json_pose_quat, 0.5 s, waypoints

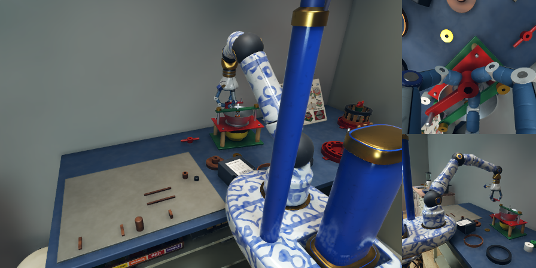R 566 -48 247, 0 1 -100, 100 9 0, 20, tips 0 -19 132, 17 2 132, -10 14 131. Base. Camera -415 500 686, 82 -34 -47, -39 -92 0
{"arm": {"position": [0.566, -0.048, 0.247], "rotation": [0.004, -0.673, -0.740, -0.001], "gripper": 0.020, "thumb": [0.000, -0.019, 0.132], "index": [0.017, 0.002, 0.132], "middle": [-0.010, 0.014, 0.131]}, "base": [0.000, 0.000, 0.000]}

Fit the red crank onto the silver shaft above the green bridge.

{"arm": {"position": [0.632, -0.138, 0.268], "rotation": [0.001, -0.683, -0.730, -0.001], "gripper": 0.005, "thumb": [0.000, 0.000, 0.117], "index": [-0.010, -0.008, 0.109], "middle": [0.010, -0.003, 0.110]}}
